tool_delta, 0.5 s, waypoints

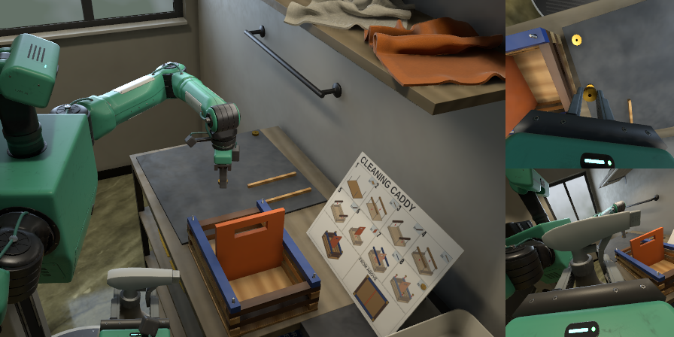R -192 706 613, -18 1 98, 97 17 18, 51. L -61 858 1175, 0 100 0, -2 0 100, 25. Base. Camera 1018, 2 57 82, 100 -3 0

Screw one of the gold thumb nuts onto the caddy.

R501499500500500500495 L500499501500500500475
